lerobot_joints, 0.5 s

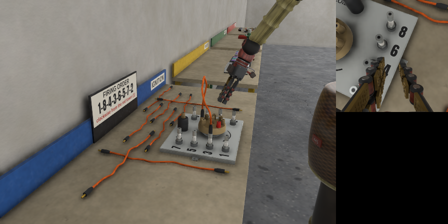R joints 53 5 79 59 46 33 -98, 470 -407 125, 43 7 -90, 11 -99 -3, 27. Torso joints 394. Base. Camera 768 899 572, -2 -93 -37, -100 2 1
{"j1.pos": 53.4, "j2.pos": 5.2, "j3.pos": 78.7, "j4.pos": 58.9, "j5.pos": 45.9, "j6.pos": 33.3, "j7.pos": -97.8, "grip.pos": 20, "t1.pos": 393.9, "forward.pos": 0.0, "left.pos": 0.0, "turn_left.pos": 0.0}

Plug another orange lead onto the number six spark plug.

{"j1.pos": 55.4, "j2.pos": 26.9, "j3.pos": 54.2, "j4.pos": 57.5, "j5.pos": 3.1, "j6.pos": 41.0, "j7.pos": -41.1, "grip.pos": 20, "t1.pos": 393.9, "forward.pos": 0.0, "left.pos": 0.0, "turn_left.pos": 0.0}
